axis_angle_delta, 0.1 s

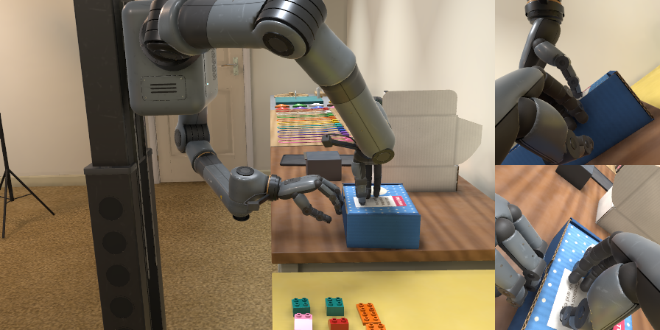R 482 -69 874, 2 0 -100, 19 98 1, 29, tips 17 24 124, 26 70 125, 6 70 125, -15 70 121. L 409 -78 835, 69 -4 -72, -72 6 -69, 16, tips 17 -30 124, 25 -63 125, 6 -63 124, -14 -63 121. Base. Camera 297 -1220 1247, -7 97 -25, 100 6 -4

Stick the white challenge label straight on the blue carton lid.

right position: -0.4 -0.1 -0.7; rotation: 0.27 0.96 0.01 0.7; gripper: 3.1; thumb: 0.3 -0.2 0.1; index: 0.0 0.0 0.0; middle: 0.0 0.1 0.0; ring: 0.0 0.0 0.0
left position: 0.1 0.0 0.0; gripper: 1.6; thumb: 0.0 0.0 0.0; index: 0.0 0.0 0.0; middle: 0.0 0.1 0.0; ring: 0.0 0.0 0.0
base: 0.0 0.0 0.0
